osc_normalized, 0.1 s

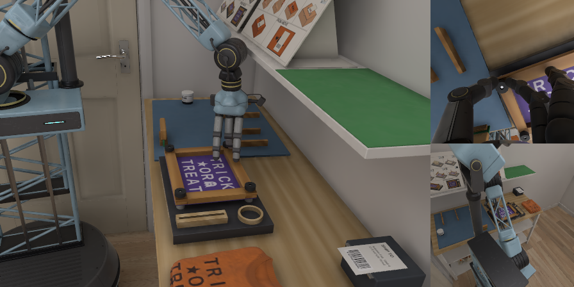R 333 668 89, 1 7 -100, 84 -54 -3, 13, tips 0 -20 174, 30 96 176, 0 16 176, -30 95 176. Base. Camera 1329 225 621, -83 32 -45, 34 94 4

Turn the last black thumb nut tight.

[0.002, -0.002, 0.000, -0.004, 0.004, -0.065, 1.00, 0.000, -0.008, 0.005, 0.000, 0.000, 0.000, 0.000, 0.009, 0.006, 0.000, 0.000, 0.000, 0.000, 0.000, 0.000]
